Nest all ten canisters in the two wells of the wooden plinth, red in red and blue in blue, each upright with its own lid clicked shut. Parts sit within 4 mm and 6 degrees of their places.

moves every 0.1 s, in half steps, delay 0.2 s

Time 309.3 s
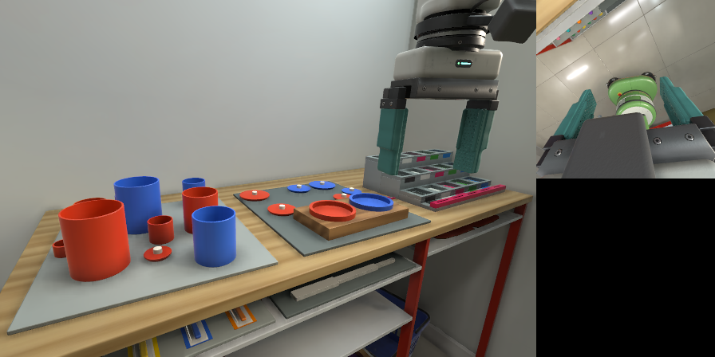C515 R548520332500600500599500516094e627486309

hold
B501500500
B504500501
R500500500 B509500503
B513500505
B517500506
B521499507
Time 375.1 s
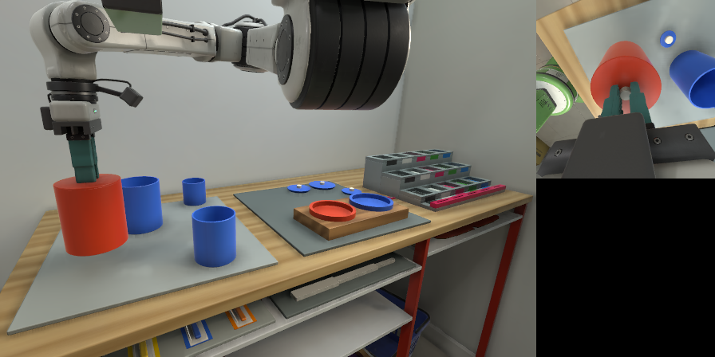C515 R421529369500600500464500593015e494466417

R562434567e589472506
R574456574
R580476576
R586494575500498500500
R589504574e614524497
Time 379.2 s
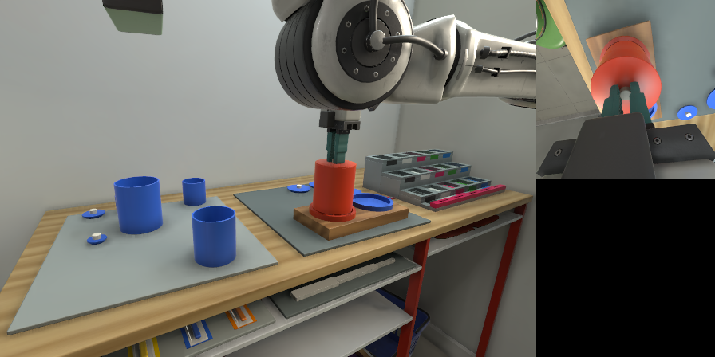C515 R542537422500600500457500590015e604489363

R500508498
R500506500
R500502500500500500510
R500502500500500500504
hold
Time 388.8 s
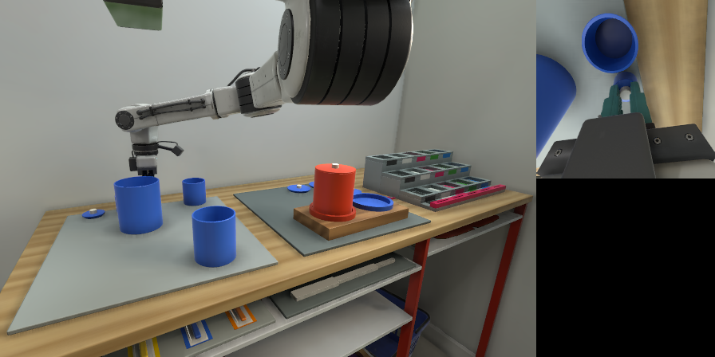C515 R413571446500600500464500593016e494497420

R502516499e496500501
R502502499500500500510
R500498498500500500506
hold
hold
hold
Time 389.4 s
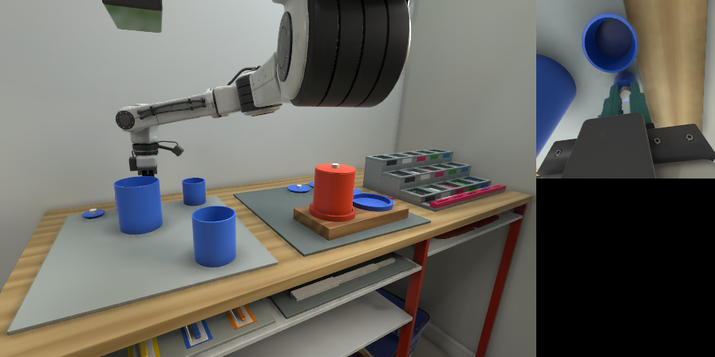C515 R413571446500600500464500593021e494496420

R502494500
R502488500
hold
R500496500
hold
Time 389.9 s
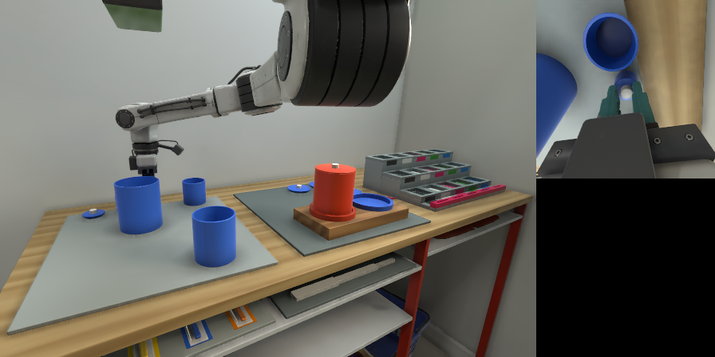C515 R413569446500600500464500593021e494495420

R500498500500500500478
hold
hold
hold
hold
hold
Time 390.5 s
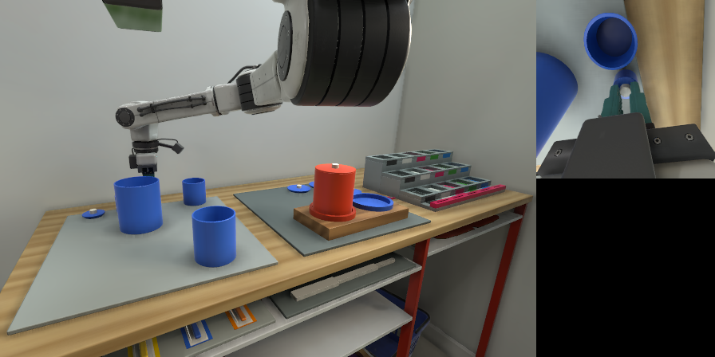C515 R413569446500600500464500593015e494495420

R500496500
R500488500
R500472500
R500454498
R499438498
R498424500e501456502
R487432495498504500500
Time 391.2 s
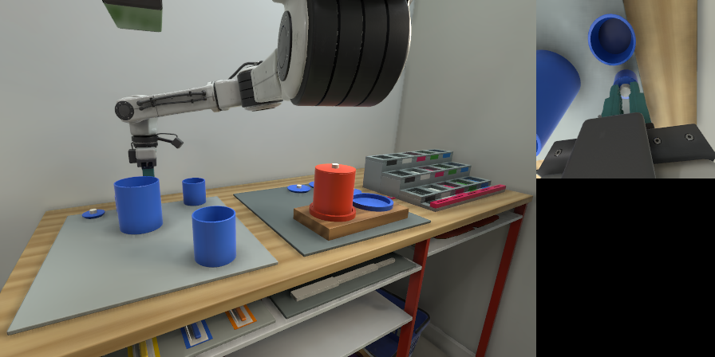C515 R413564446500600500464500593015e495492420

R470452486498510500500
R452480478500514498500
R439502472502516500500e438498483
R440516475500516500500
R459518484500512500500
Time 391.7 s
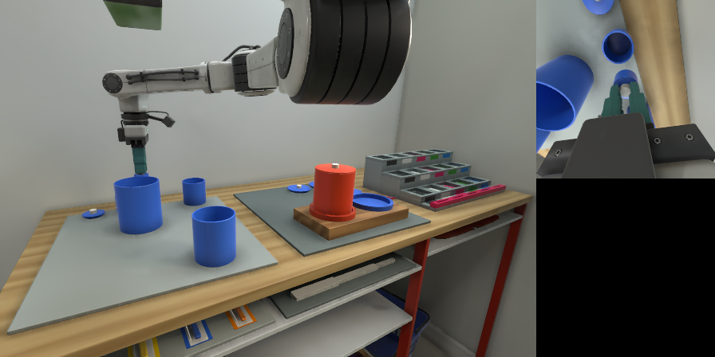C515 R406550443500600500471500596015e486485418

R480512491
R493506496
R499500498500502500500
hold
hold
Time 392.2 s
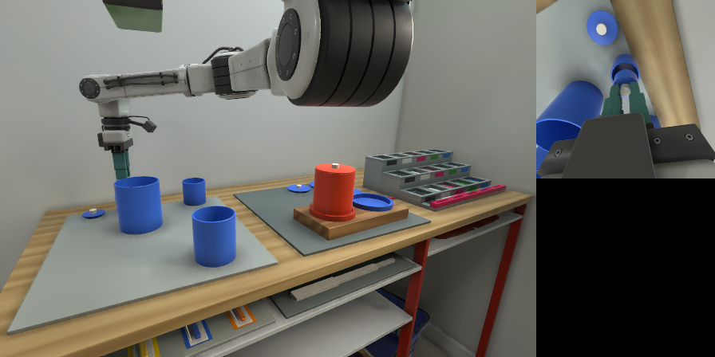C515 R398553439500600500478500598015e481487416

hold
R500500500
R500504500
R500510500
R500512500
R500510500
R500510500
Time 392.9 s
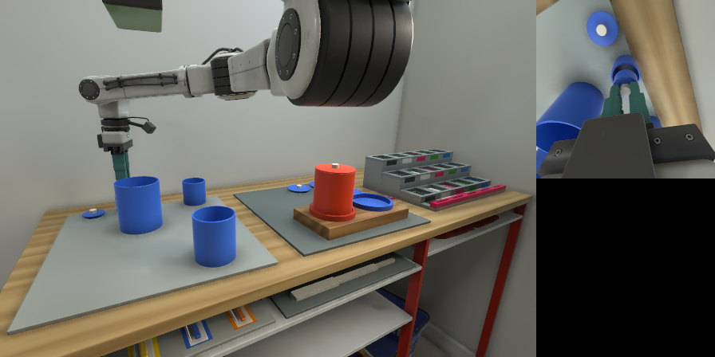C515 R398555439500600500479500598015e480488416

R500512498
R500512498
R500510500
R500510500
R500510500
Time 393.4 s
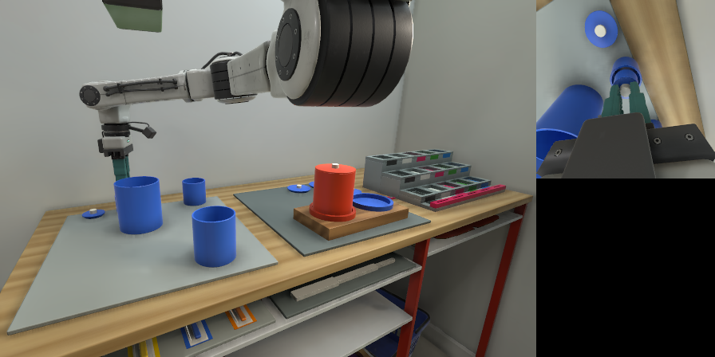C515 R398558439500600500479500598015e480490415

R500510500
R500512500
R500512500
R500512500
R500510498
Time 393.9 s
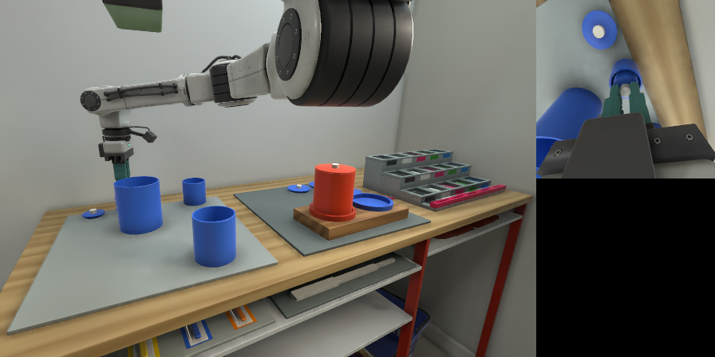C515 R398560439500600500479500598015e480491415

R500510498
R502510500
R502512500
R500512500
R500510500e502500499
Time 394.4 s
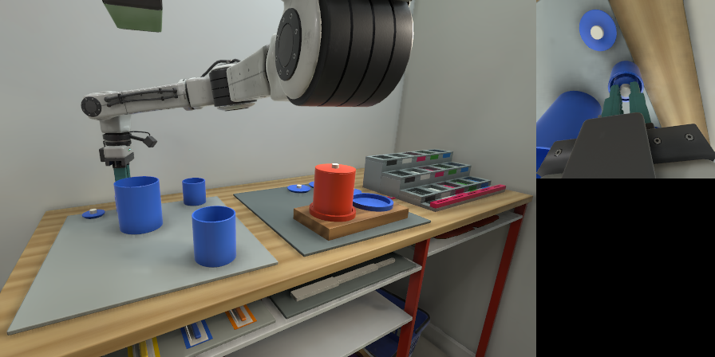C515 R398564439500600500479500598015e480493415

R500510500e502498499
R500508500
R500508498
R500504498500500500510
R500500500500500500504
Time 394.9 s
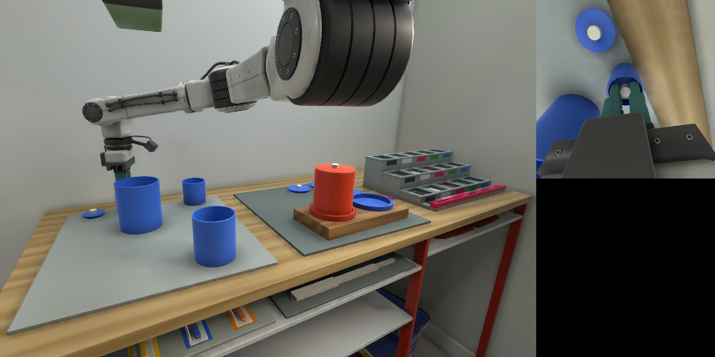C515 R398567439500600500479500598015e479494415

R500500500
hold
R500500498500500500492
hold
R500498500
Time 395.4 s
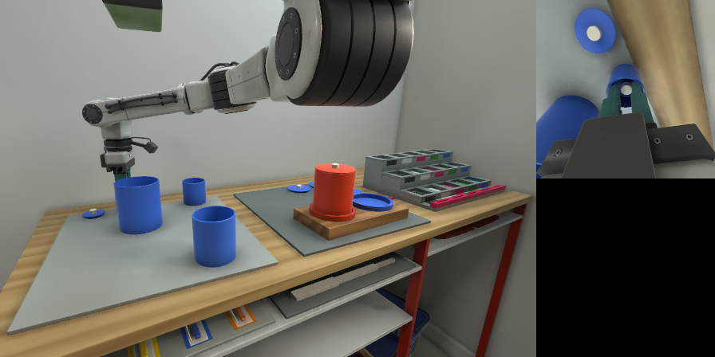C515 R398567439500600500479500598014e479494415

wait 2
R500498500
R500488500
R500474500
R495452497
R486436490500504500520
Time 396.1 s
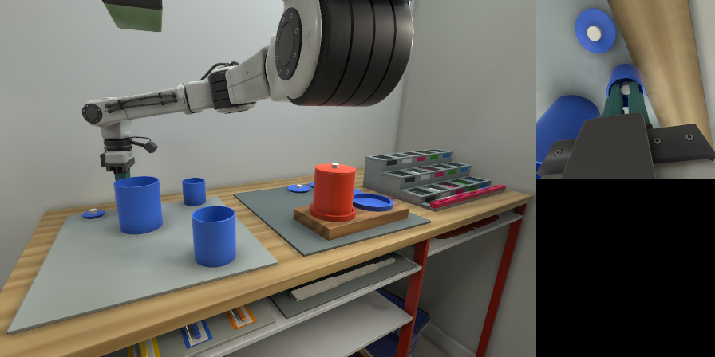C515 R398566439500600500479500598012e479493415

R465440477500508500500e472464489
R443460465500514500500
R430492458500516500500
R433522461500516500500
R453550472500512500500
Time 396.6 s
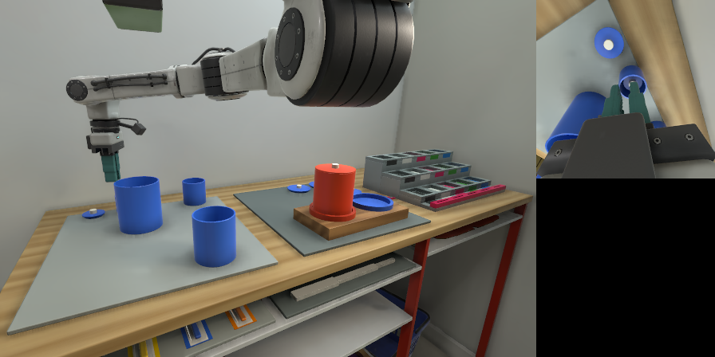C515 R389553434500600500486500599023e470488410

R475562485e473530477
R493554496502502500500
R498534500
R500516500
hold
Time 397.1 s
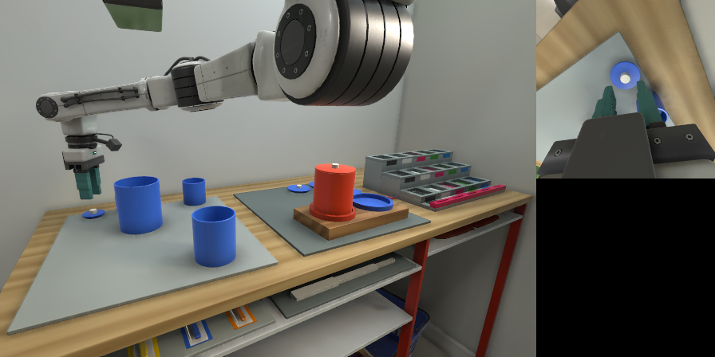C515 R381566429501600500493500600032e462495405

hold
hold
R500510500
R500524498
R500532498
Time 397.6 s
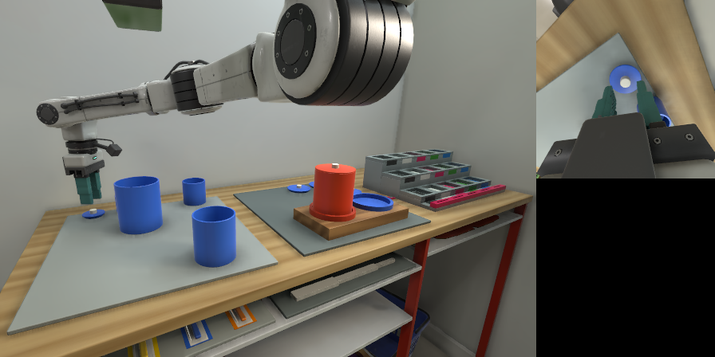C515 R380568429500600501493499600032e462495404

R500530500500500500468
R500524500
R500516500
hold
hold
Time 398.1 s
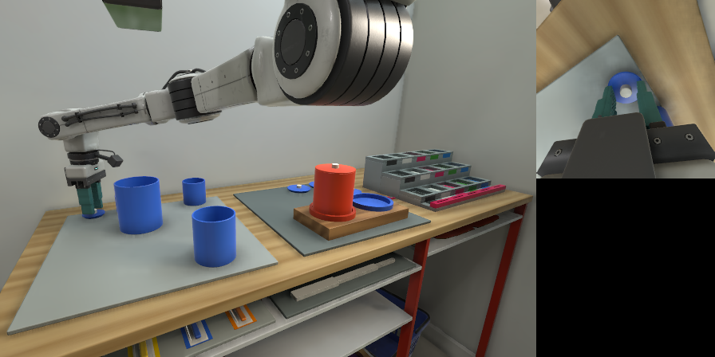C515 R380574429500600500493500600029e461499403

hold
hold
R500490500
R500476500
R500452500
R500432500e510458511
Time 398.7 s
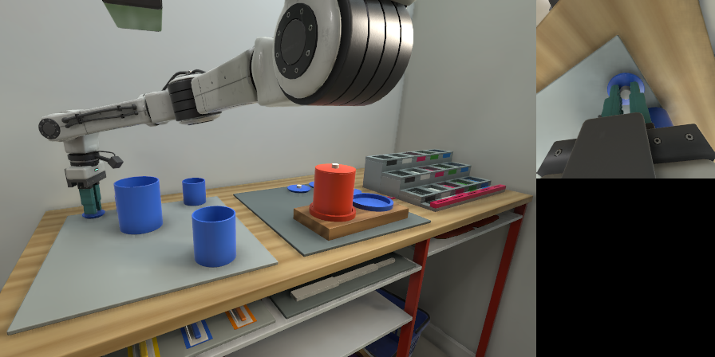C515 R380574429500600500493500600015e461499403

R506422501e515452514
R515424508498502500500e523456516
R538446522498506500500e540466529
R558470533500508500500
R568492540500508500500
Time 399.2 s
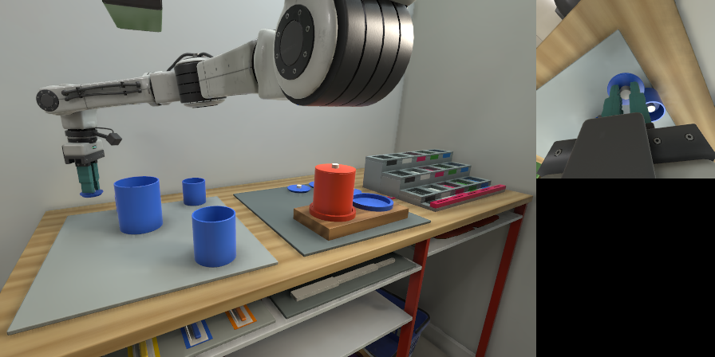C515 R382556430500600500494500600015e467488408

R563502536500508500500
R547510526
R527510517500502500500
R513506507
hold
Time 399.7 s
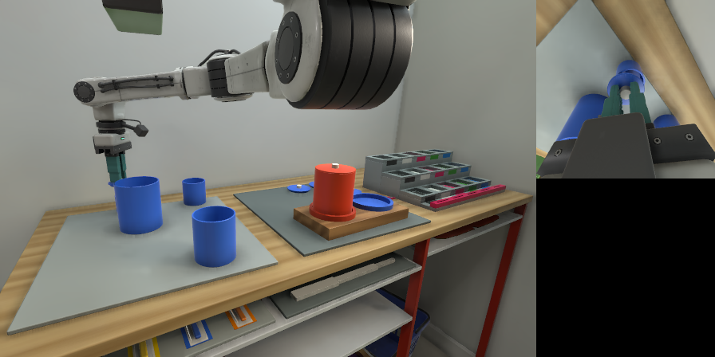C515 R397556439500600500500500600015e480488415

hold
hold
R500512500
R500526500e494508499
R500532500
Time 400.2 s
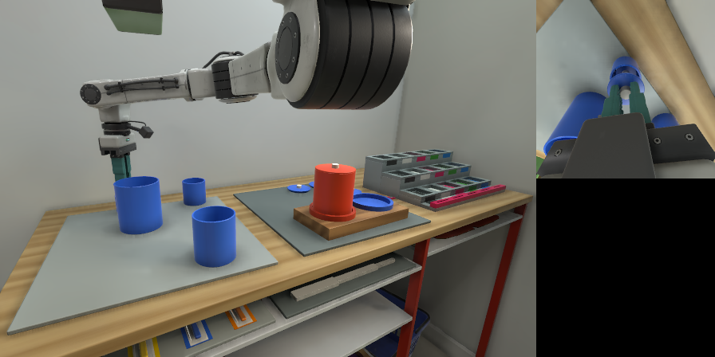C515 R398556439500600500501500600015e481489416

R500530500
R500530500
R500530500
R500528500
R500536498
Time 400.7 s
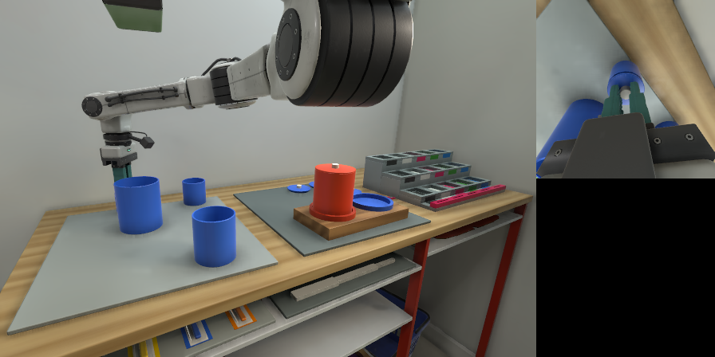C515 R398564439500600500500500600015e480492415

R502538499
R502536499
hold
hold
R502522499
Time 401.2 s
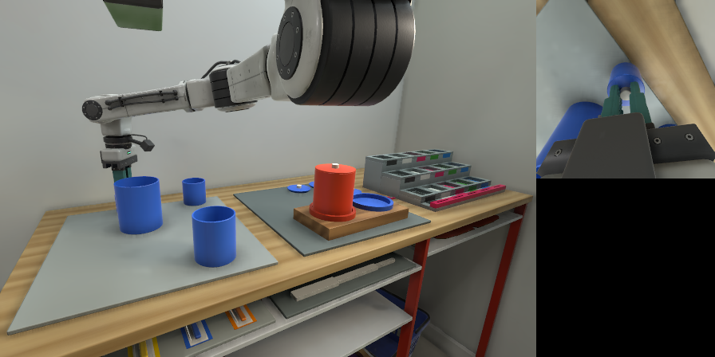C515 R398565439500600501500499600015e480494415

R502506499
R502476499e503480503
R506442501e505462505
R520412509500502500500e522450512
R539412516e541452516
R560428525498504500500e559458519
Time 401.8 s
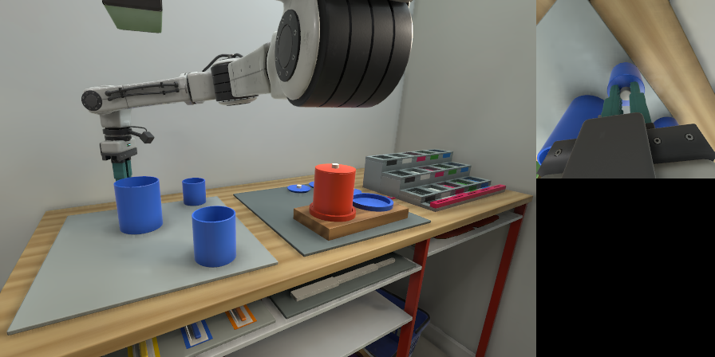C515 R400555440500600501501499600015e482487416

R577448531e571464520
R588466536500504500500
R593480540500504500500
R595490540500506500500
R593496540e578494509
